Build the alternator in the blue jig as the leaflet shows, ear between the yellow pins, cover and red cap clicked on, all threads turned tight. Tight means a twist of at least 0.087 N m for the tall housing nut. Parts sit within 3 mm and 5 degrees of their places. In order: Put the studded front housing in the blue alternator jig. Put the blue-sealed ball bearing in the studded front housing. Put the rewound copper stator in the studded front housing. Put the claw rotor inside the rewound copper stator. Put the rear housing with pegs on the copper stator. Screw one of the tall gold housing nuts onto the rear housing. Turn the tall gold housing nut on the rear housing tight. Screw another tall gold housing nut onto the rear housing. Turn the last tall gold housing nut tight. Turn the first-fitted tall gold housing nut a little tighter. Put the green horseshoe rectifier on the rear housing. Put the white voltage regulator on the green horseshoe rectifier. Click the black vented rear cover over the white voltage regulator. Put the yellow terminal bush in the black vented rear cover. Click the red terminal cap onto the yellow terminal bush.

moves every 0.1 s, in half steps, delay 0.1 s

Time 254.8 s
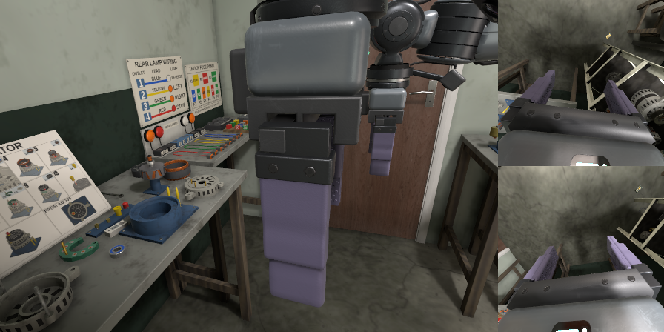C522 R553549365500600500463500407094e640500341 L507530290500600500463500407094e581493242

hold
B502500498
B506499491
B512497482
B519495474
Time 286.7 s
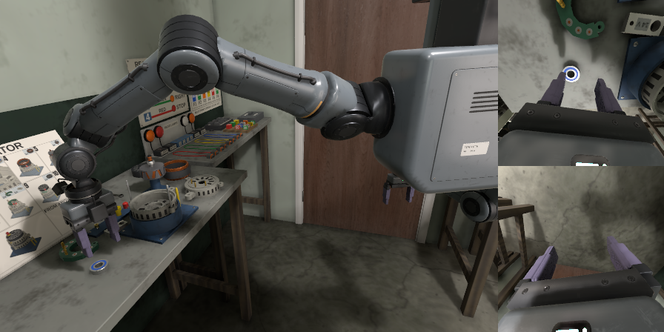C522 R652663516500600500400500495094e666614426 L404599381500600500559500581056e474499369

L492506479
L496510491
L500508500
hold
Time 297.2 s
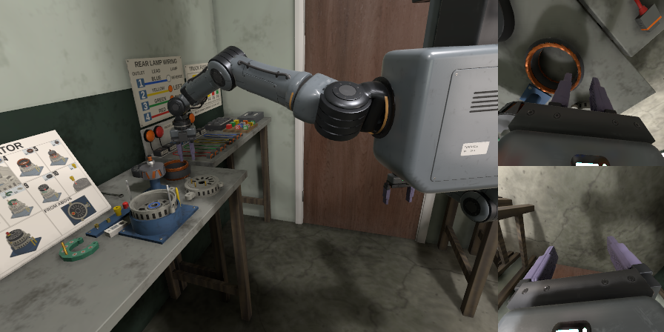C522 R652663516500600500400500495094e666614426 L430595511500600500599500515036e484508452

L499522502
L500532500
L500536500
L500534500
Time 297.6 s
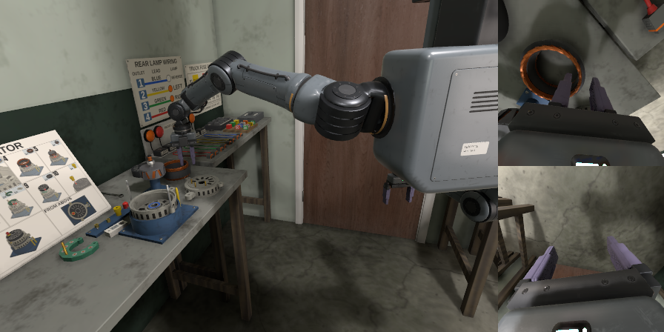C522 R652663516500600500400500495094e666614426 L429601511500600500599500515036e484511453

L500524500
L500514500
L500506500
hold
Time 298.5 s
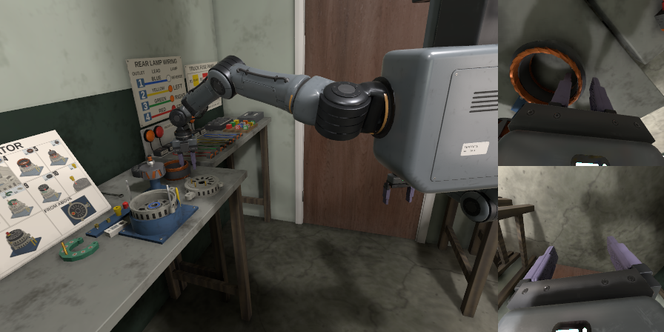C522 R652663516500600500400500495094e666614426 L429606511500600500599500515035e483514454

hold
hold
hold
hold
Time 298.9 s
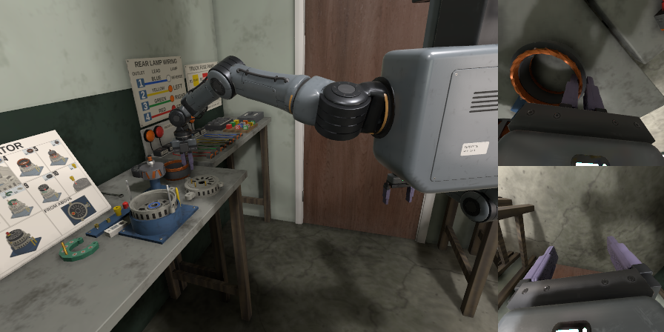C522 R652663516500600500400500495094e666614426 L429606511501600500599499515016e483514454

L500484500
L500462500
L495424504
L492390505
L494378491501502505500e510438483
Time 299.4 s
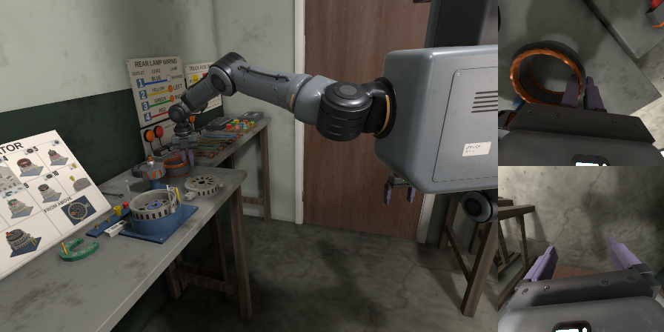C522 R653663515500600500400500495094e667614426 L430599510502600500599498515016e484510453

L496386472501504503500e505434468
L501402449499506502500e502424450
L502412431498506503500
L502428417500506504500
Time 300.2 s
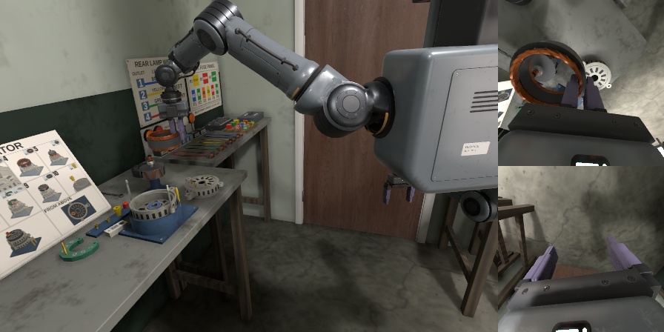C522 R653663515500600500400500495094e666614426 L431566483501600500600499507016e481483425

L506490394501510503500
L505490393498508503500
L504490394500508504500
L504490394500510504500
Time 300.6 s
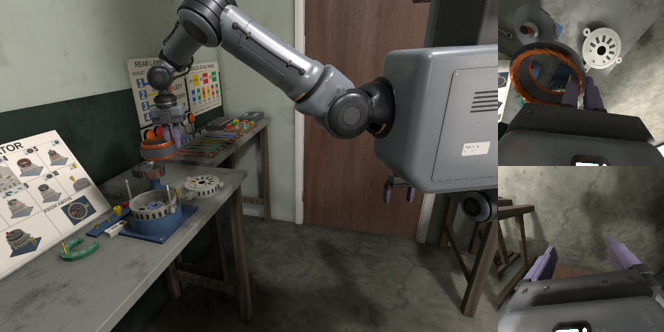C522 R653663515500600500400500495094e666614426 L434566459502600500600498500016e479479401

L505490393500510504500
L505492393498508503500
L504494397498508503500
L503506415500506504500e518512424
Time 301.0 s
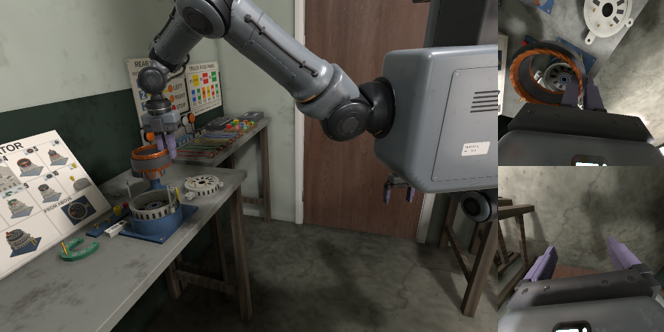C522 R653663515500600500400500495094e666614426 L435566436502600500600498493016e484477381

L501522437501504503500e502530436
L500546465501504503500e491530464
L497560489e485526486
L496552502e484522495
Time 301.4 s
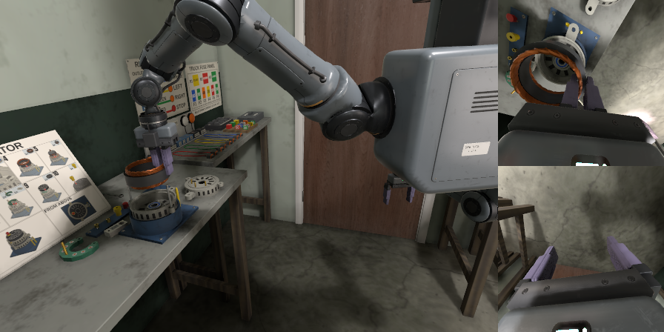C522 R653663515500600500400500495094e666614426 L436573421502600500599498489016e485481369

L496532502e490516496
L496516502e497508498
L496504500e501502498
L496498500e501500498
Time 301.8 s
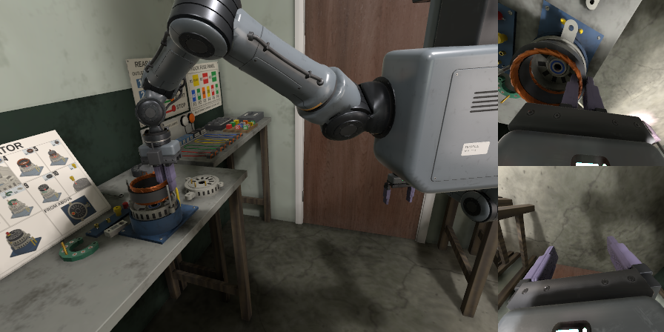C522 R653663515500600500400500495094e666614426 L437583421502600500599498489016e482486369

L496496502e502498497
L496494502e503498499
L496492500500500507500e504496498
Le504496498
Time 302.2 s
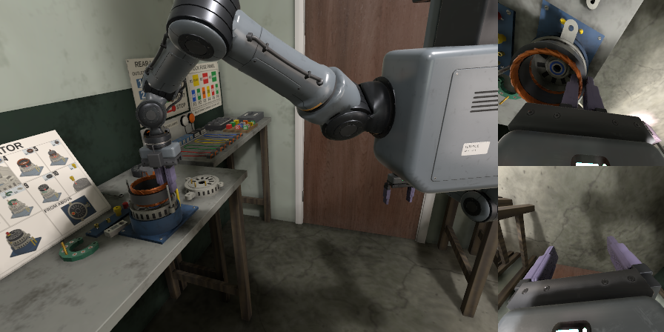C522 R653663516500600500400500495094e666614426 L437584421502600500599498489016e481486369

hold
L497492501
hold
hold
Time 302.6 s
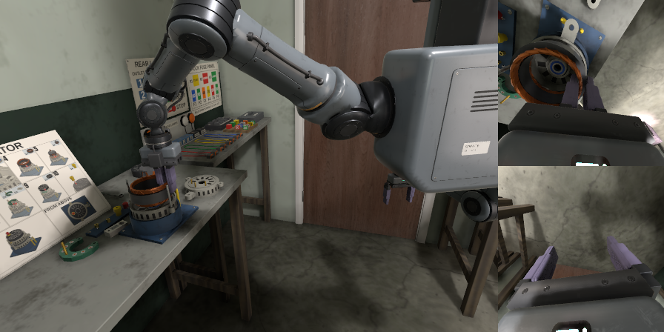C522 R653663516500600500400500495094e666614426 L436584421501600500599499489016e482486368

hold
hold
L495492501
L492490502
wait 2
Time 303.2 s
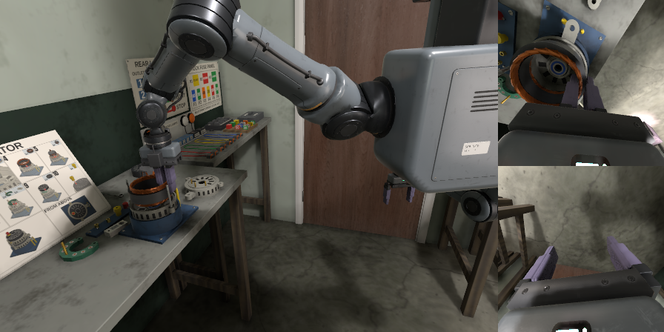C522 R653663515500600500400500495094e666614426 L436584421501600500599499489016e482486368

hold
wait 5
L497496501
L497500501501500505500
L496508500
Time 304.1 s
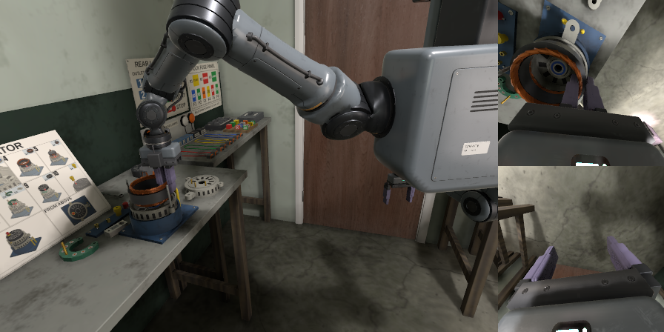C522 R653663516500600500400500495094e666614426 L436585421501600500599499489016e481486369

L496512500
L497514501
L497510501
L496504500
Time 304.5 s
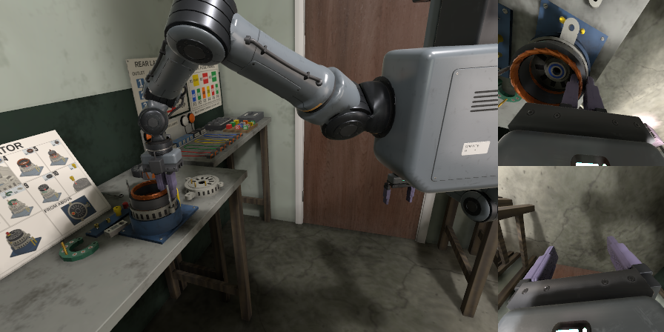C522 R653663516500600500400500495094e666614426 L436589421500600500599500489016e480488368

hold
hold
hold
hold
L497500501500500500512
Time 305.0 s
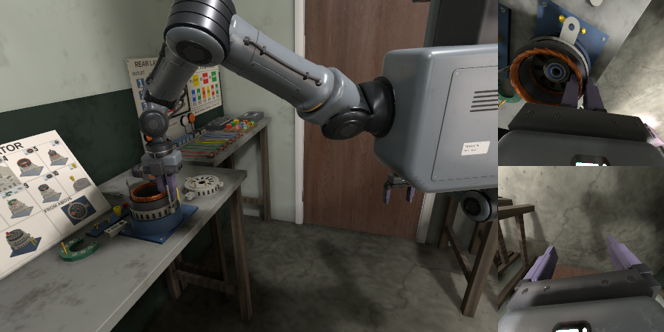C522 R653663516500600500400500495094e666614426 L436590421500600500599500489016e480488369

hold
hold
hold
hold
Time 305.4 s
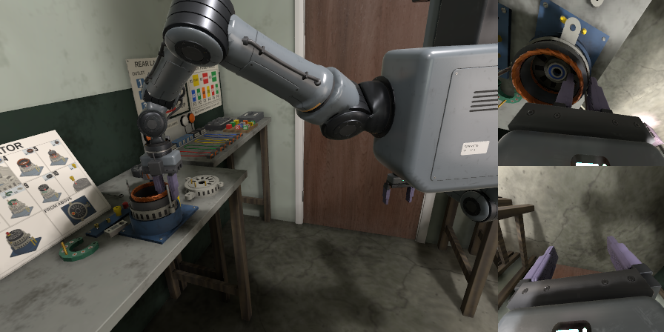C522 R652663516500600500400500495094e666614426 L435590421501600500599499489028e480488369

hold
hold
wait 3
L503500499
L504502500
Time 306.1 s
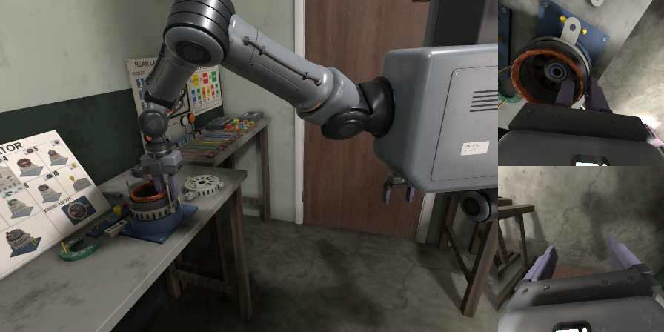C522 R652663516500600500400500495094e666614426 L436590421500600500599500489028e480488369

hold
hold
hold
L499482502
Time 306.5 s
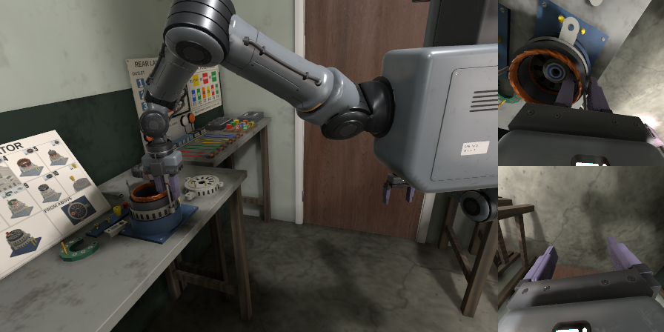C522 R652663516500600500400500495094e666614426 L436590421500600500599500489028e480488368

L497462505500500500504
L487438520500502500500
L477424542500506500510
L463436564500510500500
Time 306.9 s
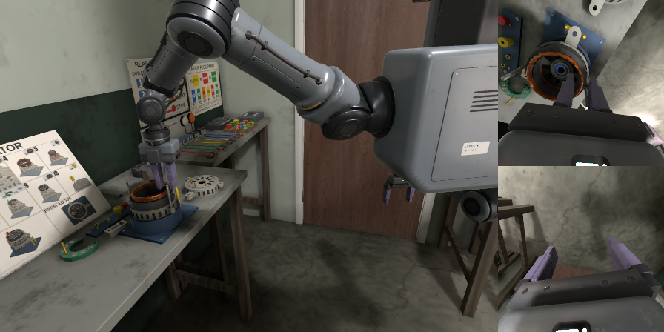C522 R653663515500600500400500495094e666614426 L434580424500600500599500488028e481485370

L454458582500510500517
L451478592500512500500
L450494594500512500500
L450502589500512500500
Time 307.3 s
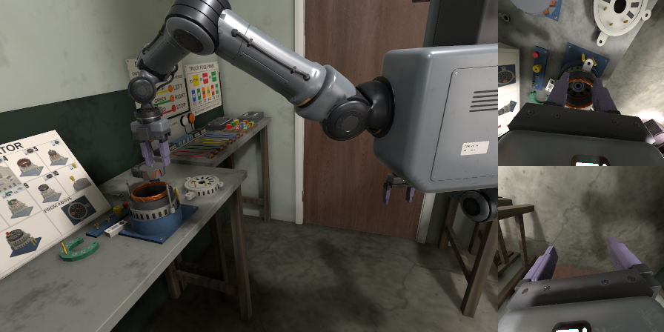C522 R652663516500600500400500495094e667614426 L424571443500600500598500479045e477484387

L453502584500512500500e484526603
L455500581501510503500
L456500576501510503500
L457500574500510500500
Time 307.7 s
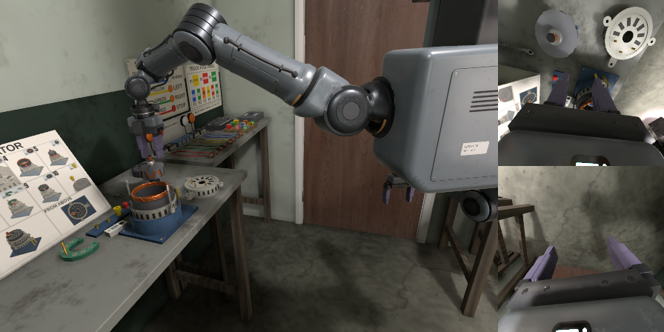C522 R652663516500600500400500495094e667614426 L414572461500600500596500471045e474489411

L457502574500510500500
L464502567501510503500
L479506541
L490510517
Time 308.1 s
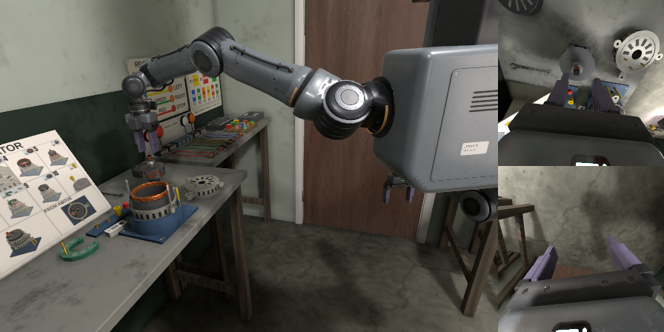C522 R652663516500600500400500495094e667614426 L406572476500600500593500464045e477497434

hold
hold
L499500502500502500500
hold
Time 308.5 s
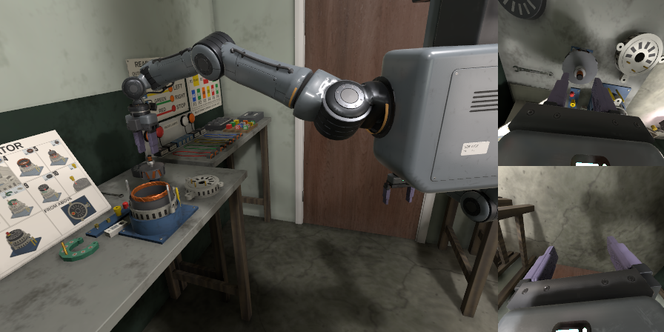C522 R652663516500600500400500495094e666614426 L405573477500600500593500464045e477499436

hold
L499504502
L497512505
L498526503
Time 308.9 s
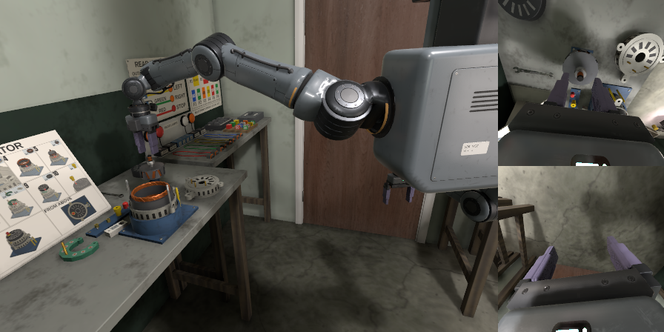C522 R652663516500600500400500495094e666614426 L405574478500600500593500463045e477500437

L500536500
L500540500
L498538499
L498528499
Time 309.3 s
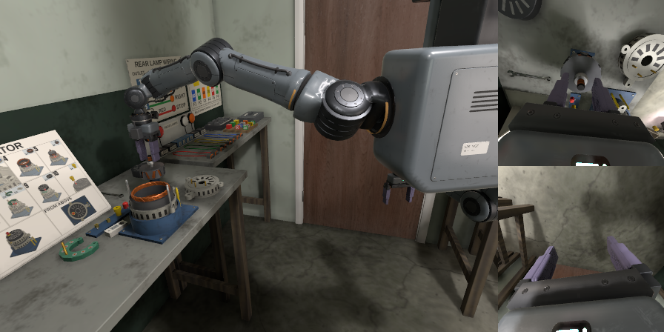C522 R652663515500600500400500495094e666614426 L405582478500600500593500463045e475503437

L500516500
L500508500
hold
hold
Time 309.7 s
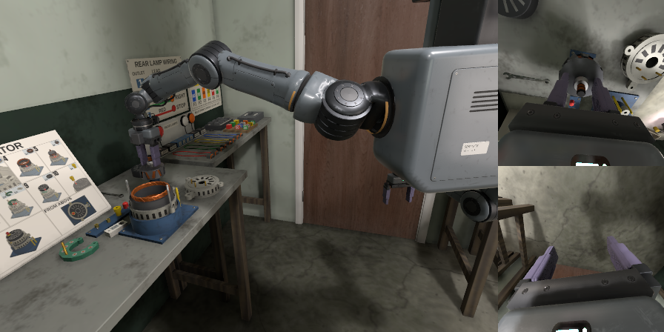C522 R652663516500600500400500495094e666614426 L405585478500600500593500463045e474505436

L500498500500500500460
L500498500500500500460
L500500500500500500460
hold
L500500500500500500460
hold
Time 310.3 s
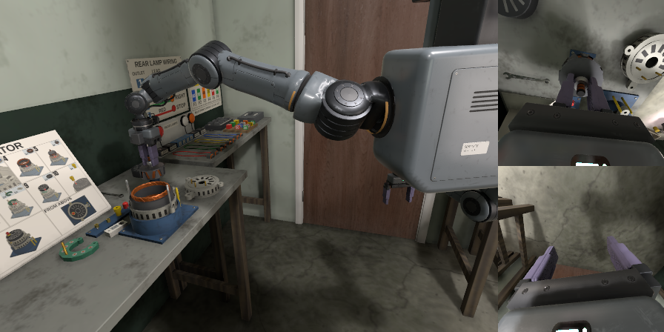C522 R652663516500600500400500495094e666614426 L405585478500600500593500464028e474505436

hold
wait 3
L499484502
L499466502
L498428503
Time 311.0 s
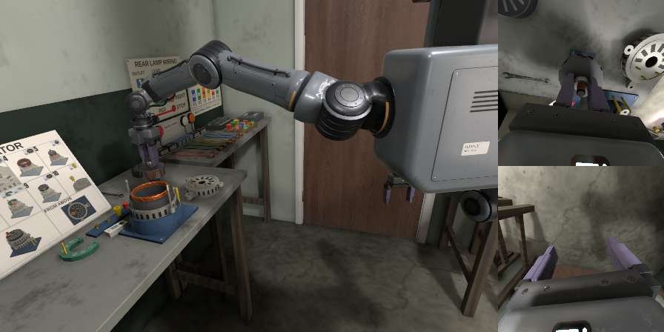C522 R653663515500600500400500495094e666614426 L405585477500600500593500463028e474504436

L497400501
L502380489
L508386472e519448484
L513410447e514442454
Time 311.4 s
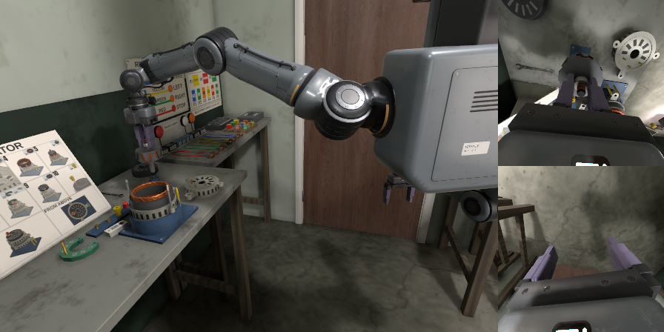C522 R653663516500600500400500495094e666614426 L406565475500600500593500463028e478497437

L520434425
L526458411500498500500
L530476406
L532488402
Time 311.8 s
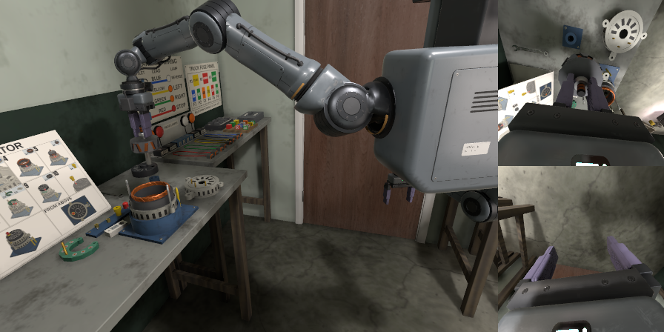C522 R653663515500600500400500495094e666614426 L411554458500600500593500464028e480483423

L532488402
L532488402
L531488404
L528496412
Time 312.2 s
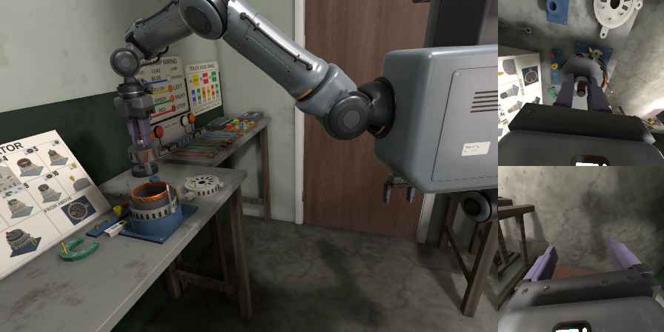C522 R653663515500600500400500495094e666614426 L419554437500600500593500464028e482477397

L524506423
L514526450
L506540475
L501540494
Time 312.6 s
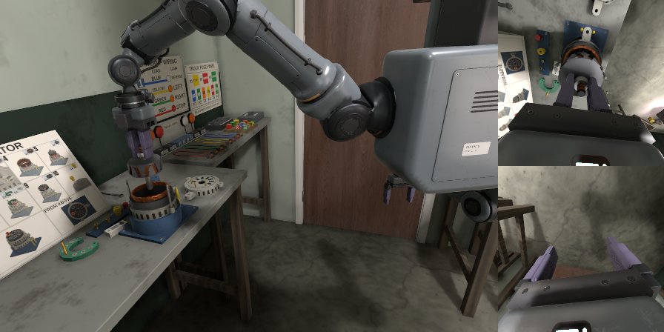C522 R653663515500600500400500495094e666614426 L423560422500600500593500464028e485476380

L498526499e488522485
L497512501e492516490
L497502501e498504496
L497496501e500498500
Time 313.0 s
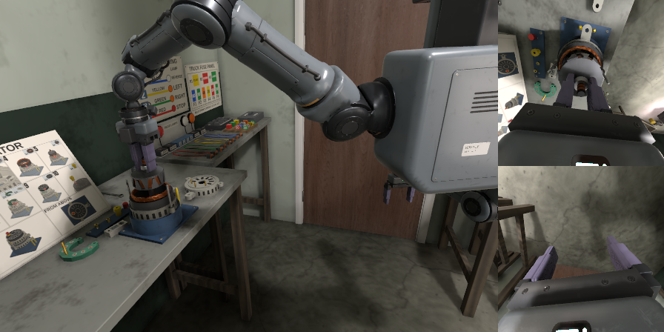C522 R653663515500600500400500495094e666615426 L424568422500600500593500464028e482481376

Le502498501
hold
L497490501
hold
hold
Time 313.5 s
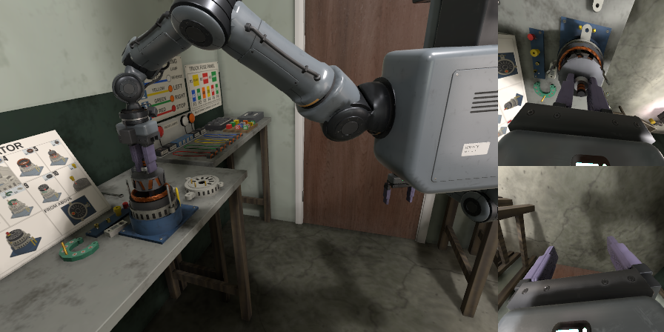C522 R653663515500600500400500495094e666614426 L424568422500600500593500464028e482482376

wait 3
L495488501
hold
L495488501
hold
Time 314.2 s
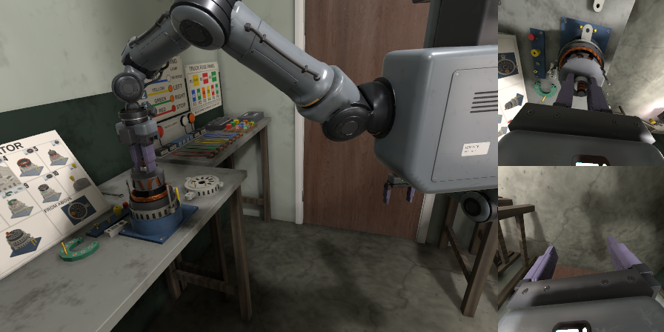C522 R653663516500600500400500495094e666614426 L423568422500600500593500464028e482482376

hold
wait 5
L498494499500502500500
L498498499498502499500
L497502501
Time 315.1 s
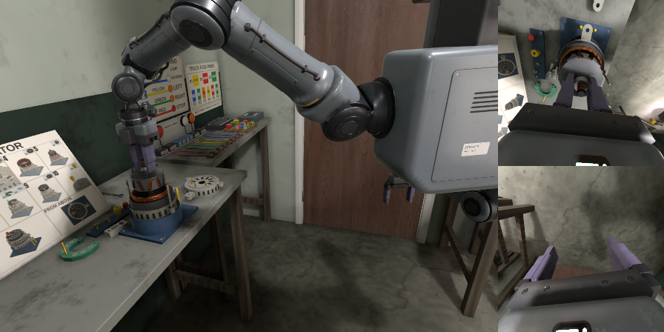C522 R653663516500600500400500495094e666614426 L423569422500600500593500463028e482482377

L496502502
L497500501
L497498498
L497496498
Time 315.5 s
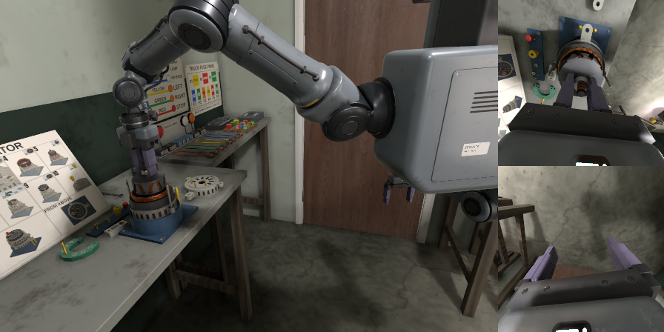C522 R653663516500600500400500495094e666614426 L423571422501600499593499463028e481483377

hold
hold
hold
L497498501
L497508501
